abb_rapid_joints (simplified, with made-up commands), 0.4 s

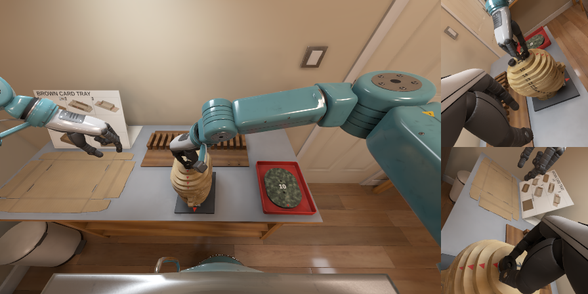R joints 97 12 -99 106 67 -51 40, 393 103 239, 0 0 -100, 44 90 0, 10, tips 14 30 124, 15 65 125, 6 45 63. L joints 75 81 -64 111 115 -69 -45, 398 324 294, 0 0 -100, -34 94 0, 21, tips 15 -22 124, 15 -72 126, 6 -44 74. Torso joints 368. Base. Head 0 49. Camera 127 0 621, 66 0 -75, 0 -100 0
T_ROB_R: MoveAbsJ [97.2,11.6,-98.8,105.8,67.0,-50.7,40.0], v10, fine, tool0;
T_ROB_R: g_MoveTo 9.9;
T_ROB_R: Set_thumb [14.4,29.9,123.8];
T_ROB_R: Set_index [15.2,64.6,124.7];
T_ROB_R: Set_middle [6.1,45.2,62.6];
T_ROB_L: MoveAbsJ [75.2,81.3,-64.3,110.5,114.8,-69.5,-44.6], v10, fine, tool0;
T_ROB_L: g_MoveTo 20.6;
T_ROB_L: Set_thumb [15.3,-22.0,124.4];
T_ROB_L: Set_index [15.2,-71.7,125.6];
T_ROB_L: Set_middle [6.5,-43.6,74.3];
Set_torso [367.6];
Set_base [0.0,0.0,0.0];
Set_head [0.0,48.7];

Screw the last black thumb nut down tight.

T_ROB_R: MoveAbsJ [96.4,9.3,-98.7,108.4,56.9,-59.9,60.8], v30, fine, tool0;
T_ROB_R: g_MoveTo 0.0;
T_ROB_R: Set_thumb [22.1,67.0,106.8];
T_ROB_R: Set_index [22.2,30.6,108.7];
T_ROB_R: Set_middle [6.1,45.4,62.4];
T_ROB_L: MoveAbsJ [74.6,81.3,-64.7,110.4,114.6,-68.9,-45.0], v10, fine, tool0;
T_ROB_L: g_MoveTo 20.8;
T_ROB_L: Set_thumb [15.6,-21.9,124.4];
T_ROB_L: Set_index [15.1,-71.8,125.6];
T_ROB_L: Set_middle [6.4,-43.6,74.7];
Set_torso [371.9];
Set_base [0.2,0.1,0.0];
